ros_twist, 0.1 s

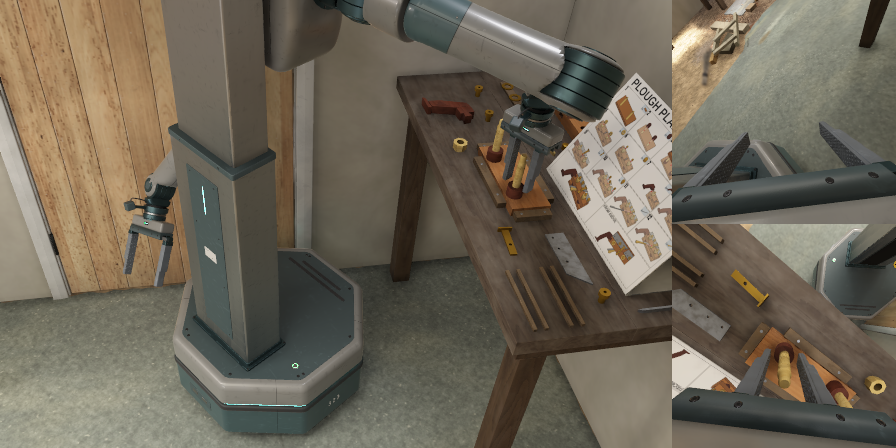R 343 -494 863, 0 0 -100, 9 100 0, 48. L -256 251 392, -56 -31 -77, -17 95 -26, 128. Base. Camera -848 -1064 1845, 53 51 -67, 71 -70 3

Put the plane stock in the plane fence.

right_twist: {linear: {x: 0.196, y: -0.017, z: 0.022}, angular: {x: 0.00, y: -0.01, z: -1.09}}
right_gripper: {position: 0.048}
left_twist: {linear: {x: 0.000, y: 0.000, z: 0.000}, angular: {x: 0.00, y: 0.00, z: 0.00}}
left_gripper: {position: 0.128}
cmd_vel: {linear: {x: 0.000, y: 0.000}, angular: {z: 0.00}}
